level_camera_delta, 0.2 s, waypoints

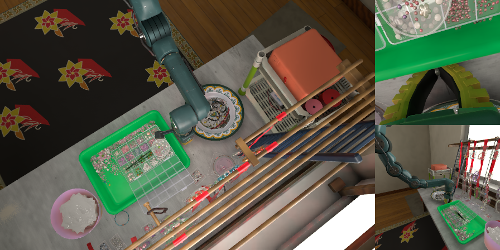R -2 1043 259, 0 100 0, -54 0 84, 4. Base. Camera 1048, 2 96 28, 100 -2 0

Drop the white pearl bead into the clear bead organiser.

R500501501500500500499 B500500500
